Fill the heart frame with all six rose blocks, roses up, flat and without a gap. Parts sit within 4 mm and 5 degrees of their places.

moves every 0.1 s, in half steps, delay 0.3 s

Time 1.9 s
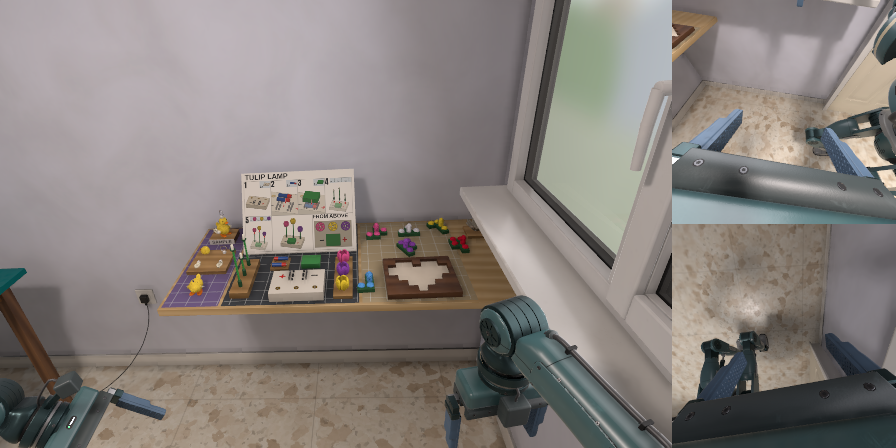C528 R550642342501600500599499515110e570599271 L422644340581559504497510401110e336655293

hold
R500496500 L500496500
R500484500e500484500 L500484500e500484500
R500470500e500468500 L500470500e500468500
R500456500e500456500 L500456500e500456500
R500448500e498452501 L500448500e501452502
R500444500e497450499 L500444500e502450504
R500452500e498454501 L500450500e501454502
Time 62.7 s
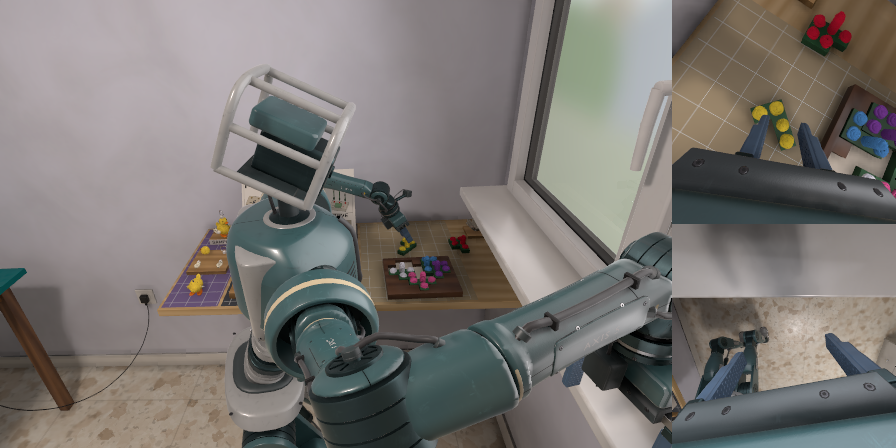C528 R574612326500600499520499402110e505570302 L552686559541589519543500410041e457621555

L497494499489402508500
L497490499489412506500
L497488499491430505500e552520484
L499492498495464503500
L500498500498488501500
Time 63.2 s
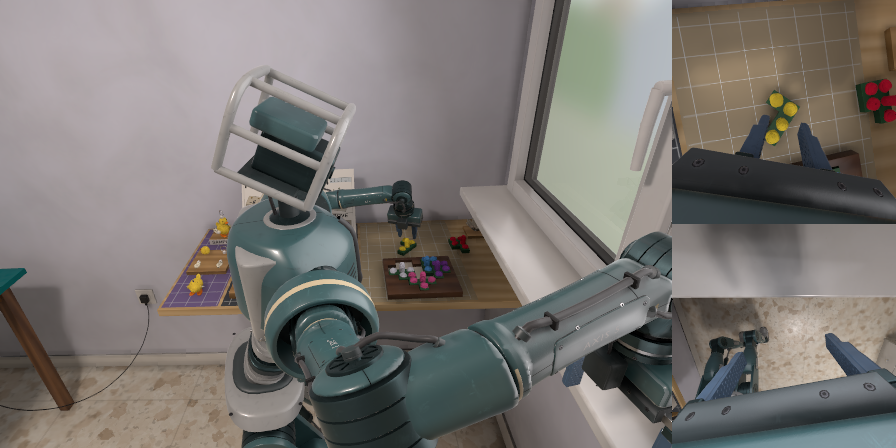C528 R575612326500600499520499402110e505570303 L552683559509594533597499475041e473644549

hold
hold
hold
L498514501
L498530501
L498538501
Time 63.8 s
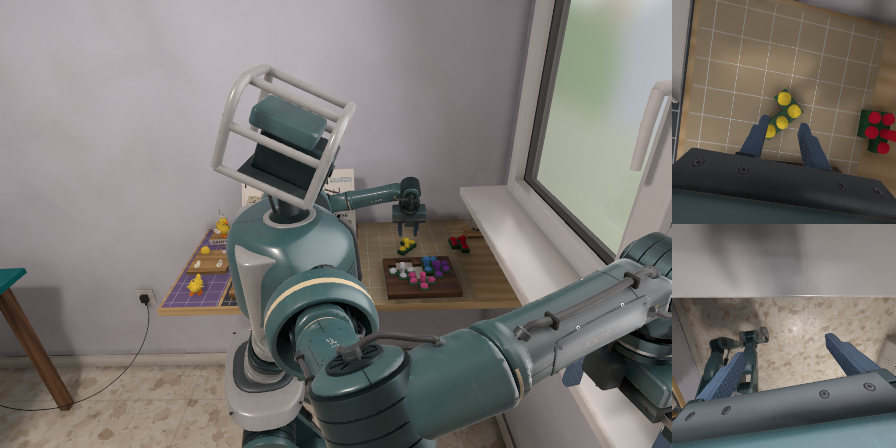C528 R575612326500600499520499402110e505570302 L552682559503595532600500492041e477644548

L500536500500498500489
L500526500
L500514500
hold
hold
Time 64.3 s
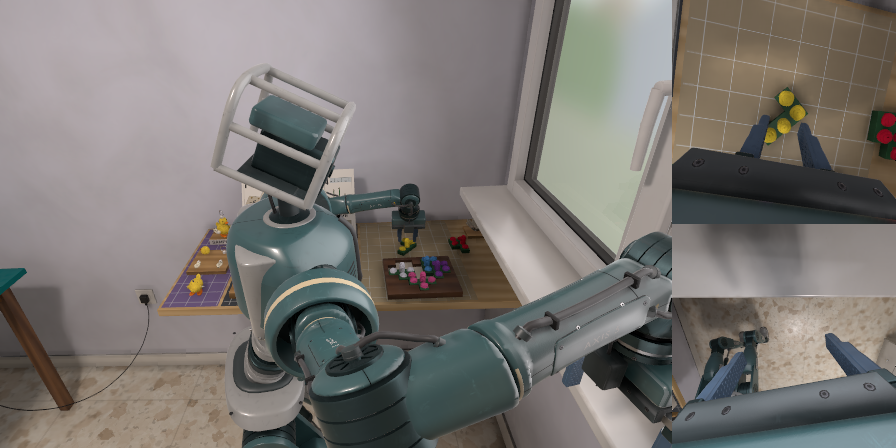C528 R575612326500600499520499402110e505570302 L552690559502595532600500493032e476647547

L500500500500502500484
hold
L500500500500500500500
hold
hold
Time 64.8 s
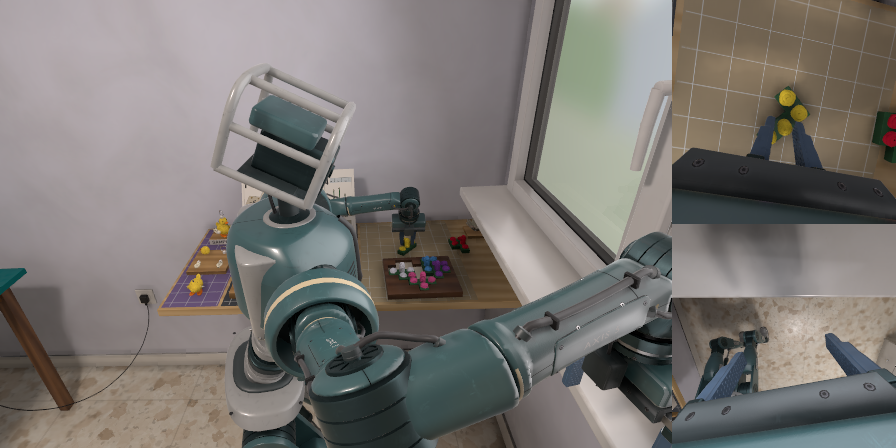C528 R575612326500600499520499402110e505570302 L552691559503595532600500492018e476647547

L500502500500500500495
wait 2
L500480500
L502454499500502500500
L502424495502510499500
L503412485500524500500e500454521
L506426477500550500500e483446524
L509450470500576500500
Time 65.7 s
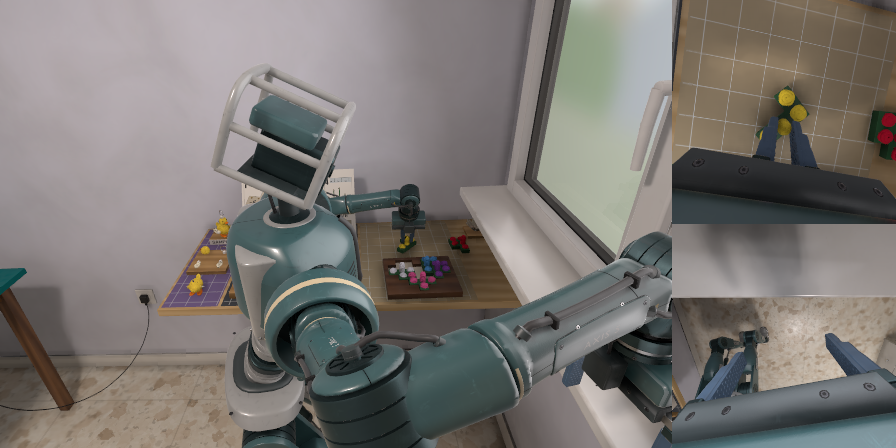C528 R575612326500600499520499402110e505570302 L552685559503595532600500491018e476644548

L509470461500590500500
L509478457500592500500
L507488453500592500500
L508492451500592500500
L506496447500594500500
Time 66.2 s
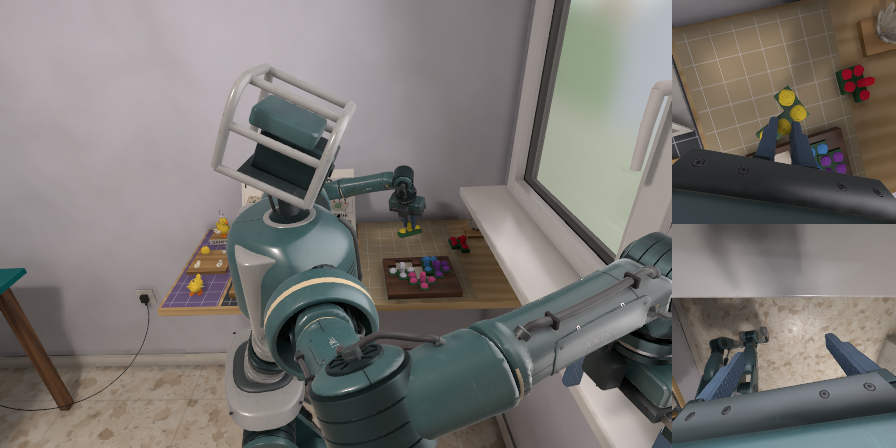C528 R575612326500600499520499402110e505570302 L553670551520595526578500437018e469632553

L506498447500594500500
L504500448500592500500
L503500449500592500500
L502502447500594500500
L500502448500590500500
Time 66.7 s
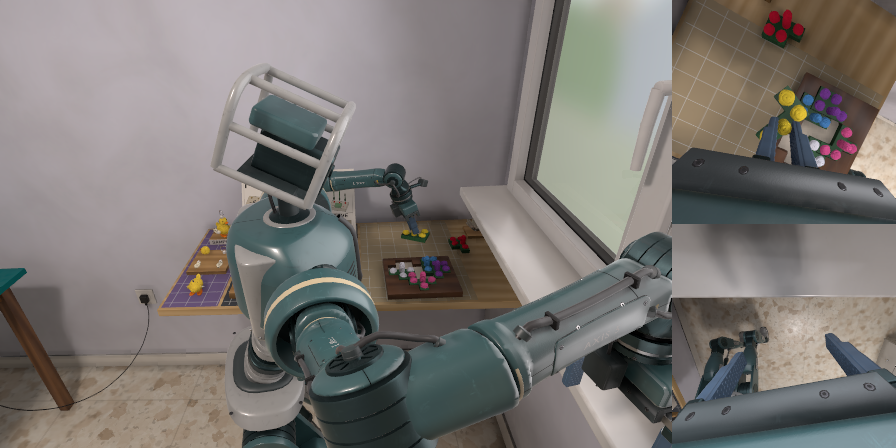C528 R575612326500600499520499402110e505570302 L555669538532595502505500400018e465627555

L499508442500584500500
L499516437500574500500
L500530448500546500500
L500536466500518500500
L501532484
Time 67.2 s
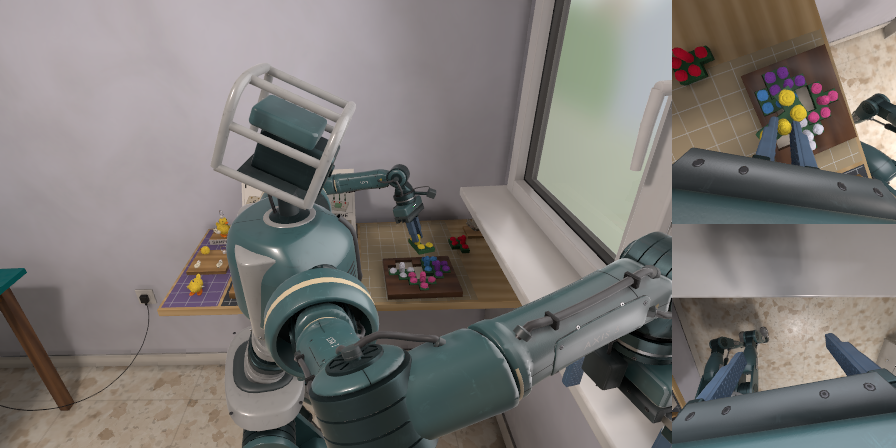C528 R575612326500600499520499402110e505570302 L555670523524595478432500427018e471633553

L503518496
L500508500
hold
hold
hold
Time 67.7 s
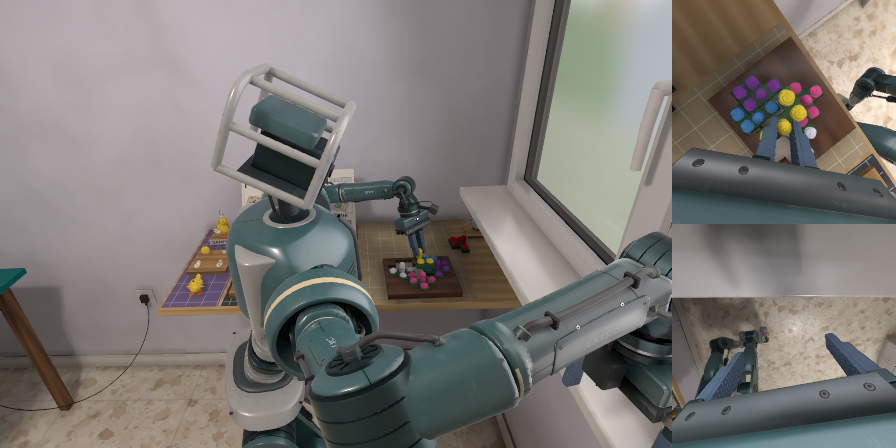C528 R575612326500600499520499402110e505570302 L555677517520595475422500437018e473636552

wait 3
L503512501
L506526499
L504538498
L502538499
L500532500
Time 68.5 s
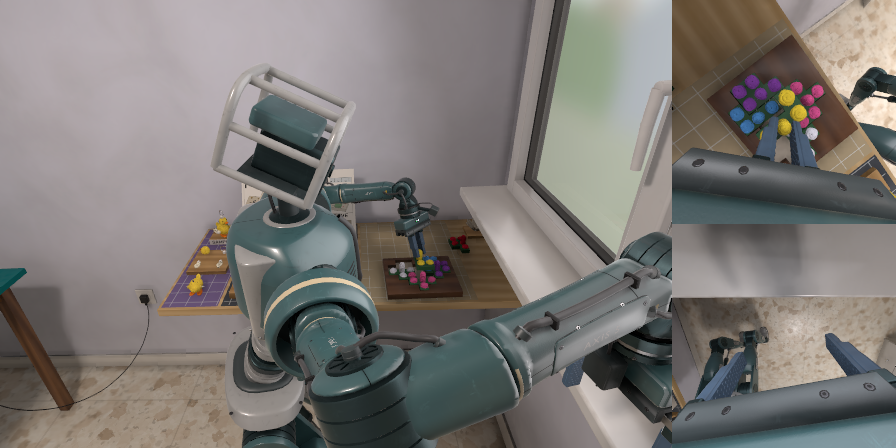C528 R575612326500600499520499402110e505570302 L556679517520595475422500437018e473638551

L500524500
L500512500
hold
hold
hold
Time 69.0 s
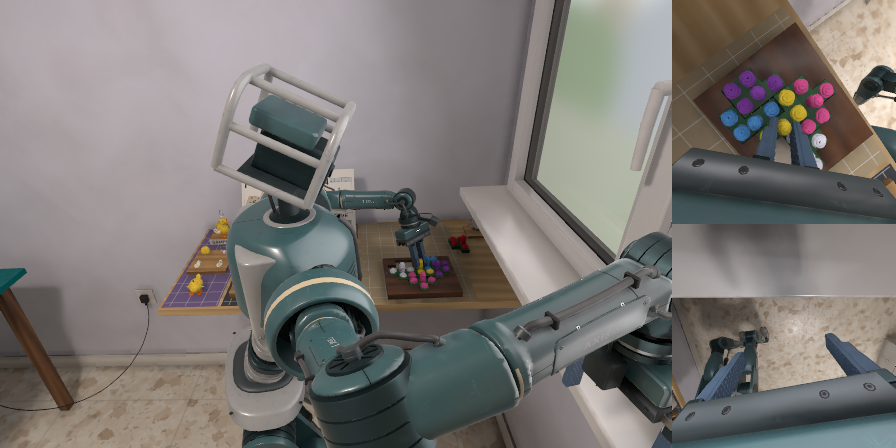C528 R575612326500600499520499402110e505570302 L556687517520595475422500437018e472640550

hold
L498504501
L498508501
L498510501
L500508500
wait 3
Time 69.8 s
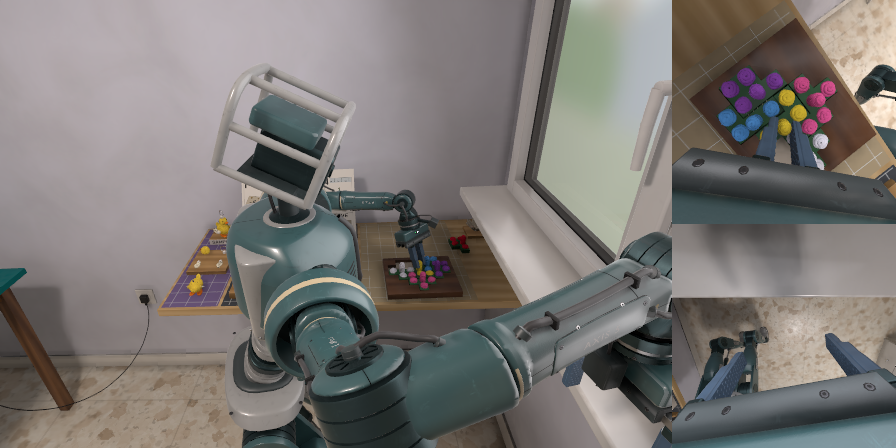C528 R575612326500600499520499402110e505570302 L555688517520595475422500437018e472640550

L500500500500498500511
hold
hold
hold
hold
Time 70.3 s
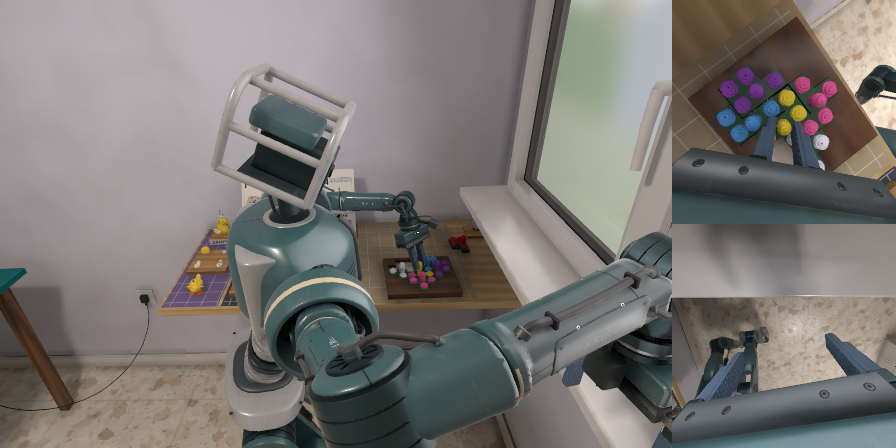C528 R575612326500600499520499402110e505570302 L555688517521595475423500436029e472640550

hold
L501476502
L506452508499498498500
L528442533490484489500
L552452561480466479512
L575470587471448466500e470498502
L587486601467434454500e462510497
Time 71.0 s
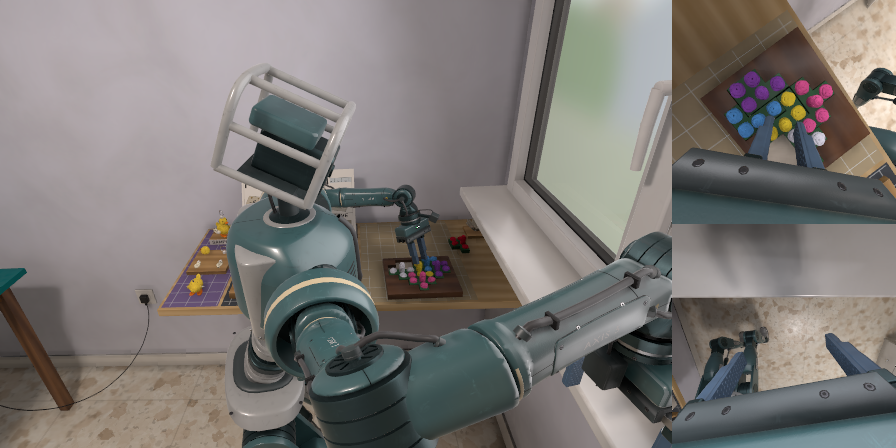C528 R575612326500600499520499402110e505570302 L558681520524593473426500433029e472638551

L591496608471428445500e464522492
L592498610478426441500e477542483
L591508604486432444500
L586518590493444452500
L573528561498466470500
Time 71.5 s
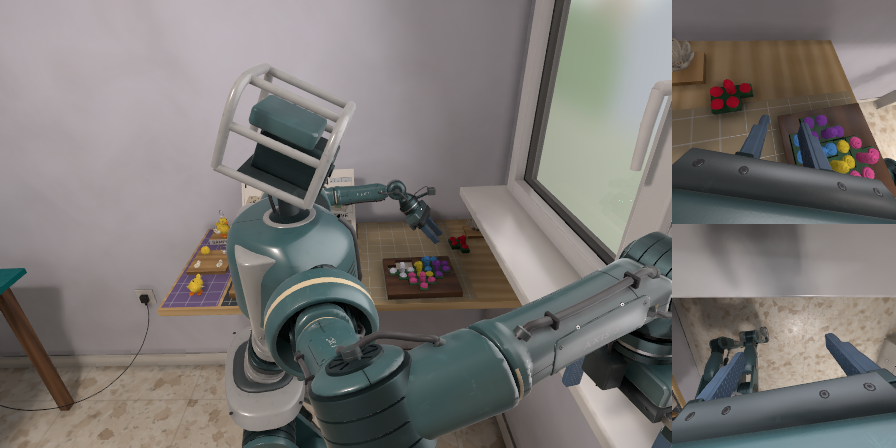C528 R574612326500600499520499402110e505570302 L580676545573566481474500403041e465641550

L552530529
L530520509
L512508501
hold
hold
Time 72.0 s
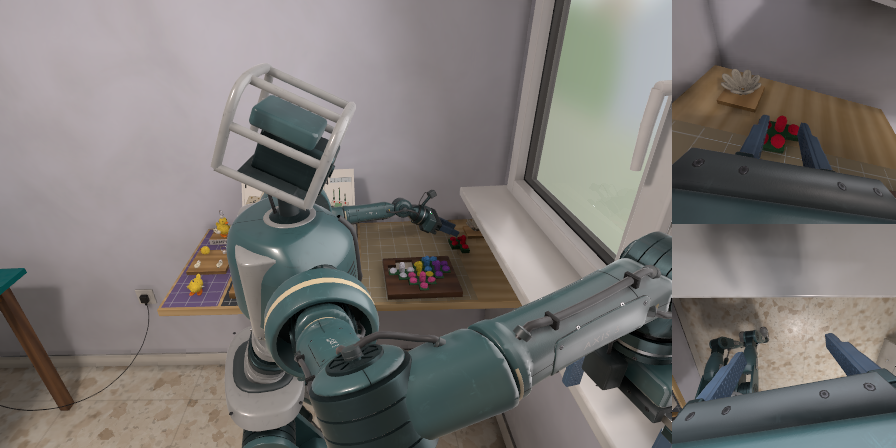C528 R575612326500600499520499402110e505570302 L596682559588547500500499400041e474654543

hold
L513514500
L529528499
L537534497
L533532498500500500489
L522522500
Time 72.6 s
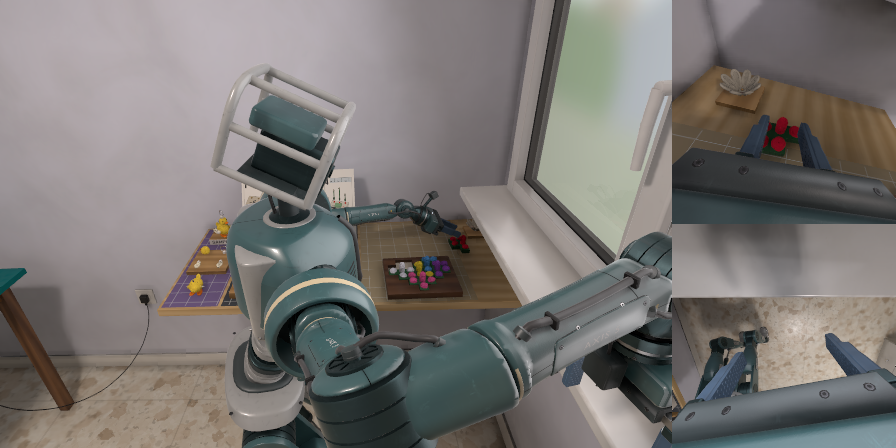C528 R574612326500600499520499402110e505570302 L598684559588547500500500400041e478655541

L513512500
L506506499
hold
hold
L500498500500500500484
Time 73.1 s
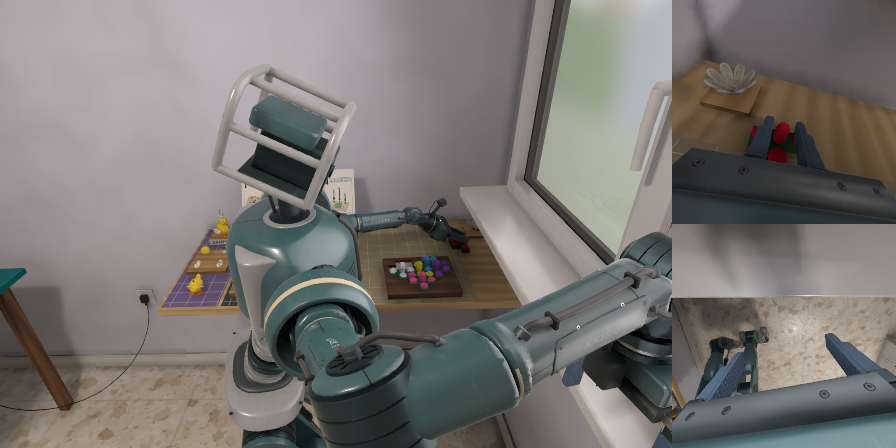C528 R575612326500600499520499402110e505570302 L604690559588547500500500400030e484658538

L499500503
hold
L500502500
hold
L500502500500500500495
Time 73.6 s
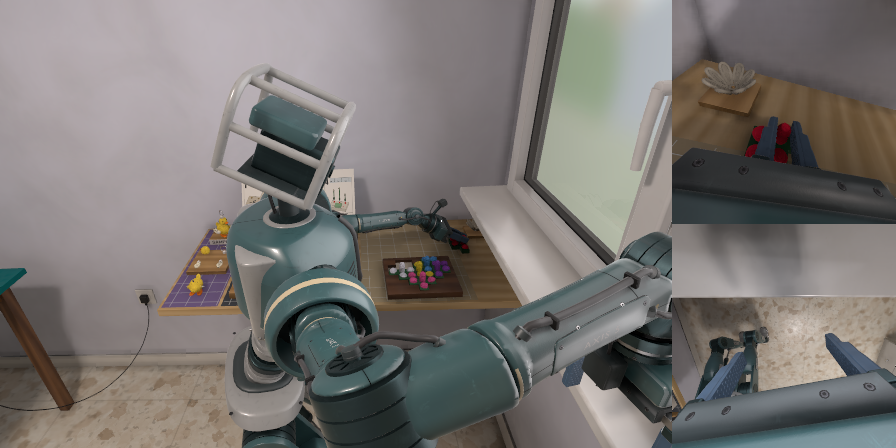C528 R575612326500600499520499402110e505570302 L605690559588547500500500400018e484658538

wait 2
L491482500
L478460500
L454438502500504500500
L433436497500512500500
L426440489500530500500e434464530
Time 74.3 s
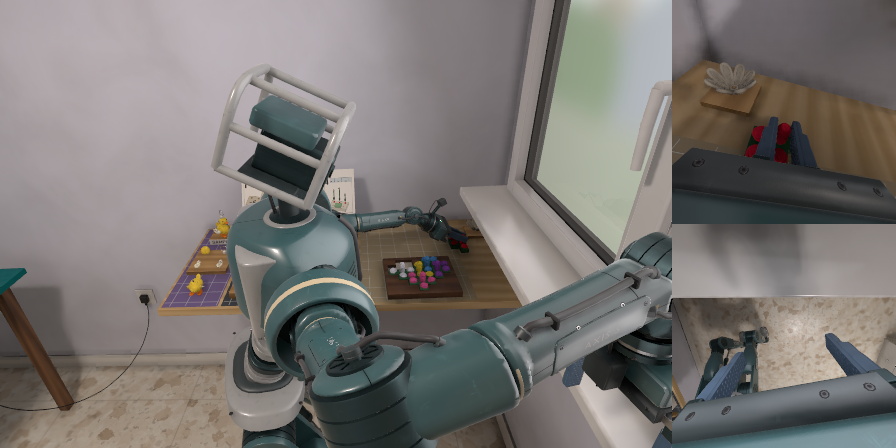C528 R575612326500600499520499402110e505570302 L602686559588547500500500400018e481656540

L432452479500550500500e456476516
L435456471500562500500e478486509
L425460456499576498500
L409466439499588498500
L403476427499594498500
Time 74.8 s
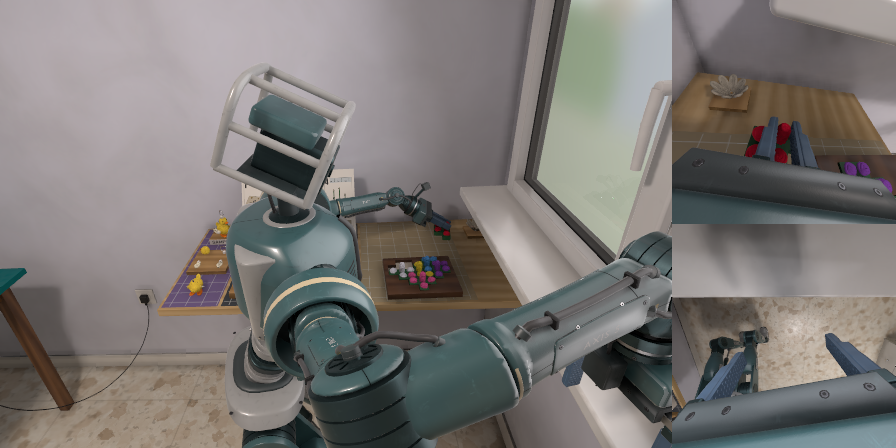C528 R575612326500600499520499402110e505570302 L585672555584548474470500405018e468649546

L404488420497596499500
L403496418497598499500
L401500419497594499500
L404506424499580498500
L412514431500562500500e491492505
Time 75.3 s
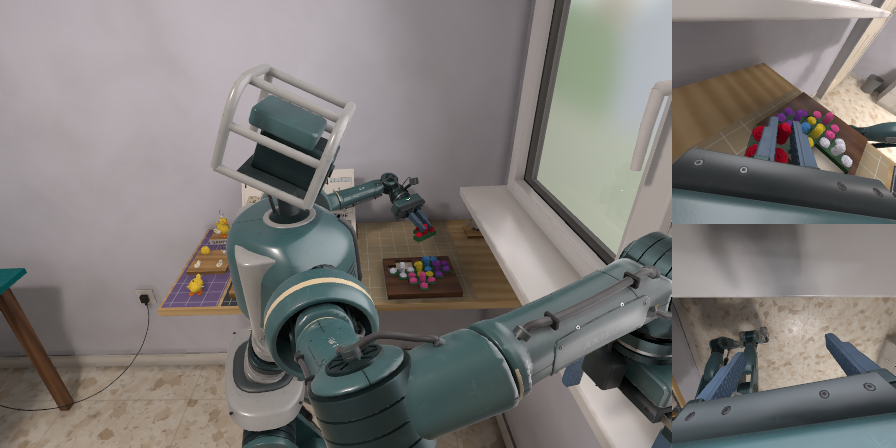C528 R575612326500600499520499402110e505570302 L561668537538547421410499457018e472646548

L437528449500536500500e478484509
L465538471e476492506
L485532490e489502501
L496518497
hold
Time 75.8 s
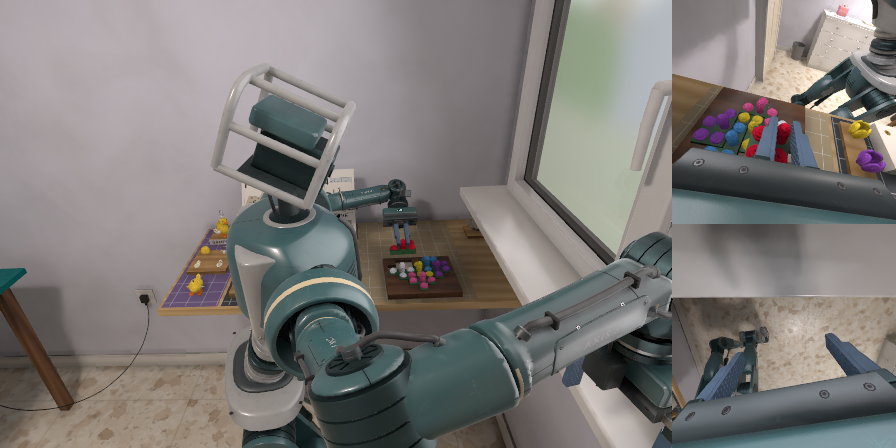C528 R575612326500600499520499402110e505570302 L542673522500547412400499500018e470644549

hold
hold
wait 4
L502514499500502500500
L502526499
L501536497
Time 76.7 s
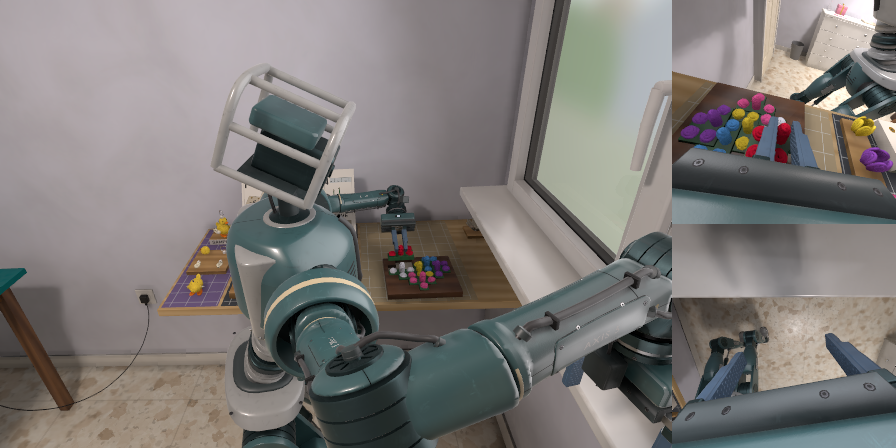C528 R575612326500600499520499402110e505570302 L541675522500547412400500500018e470645548

L500540500
L500534500
L500524500
hold
hold
